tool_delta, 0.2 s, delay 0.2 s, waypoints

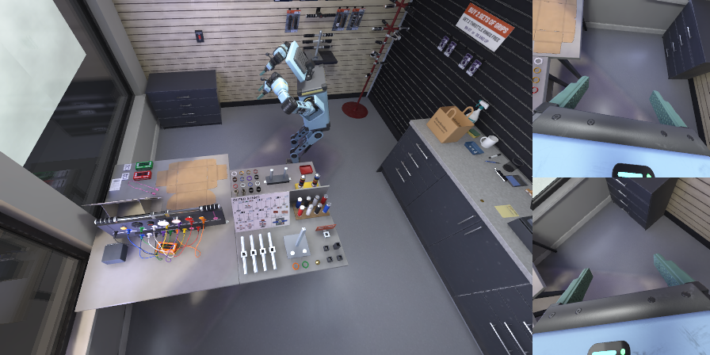R 13 1164 2022, -62 75 24, 37 1 93, 108. L -22 1163 1667, -66 75 4, 5 0 100, 108. Base. Camera 1642, 3 82 57, 100 -3 0

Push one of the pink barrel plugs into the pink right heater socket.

R500499501499500501500 L501500501500500500500 B536490516
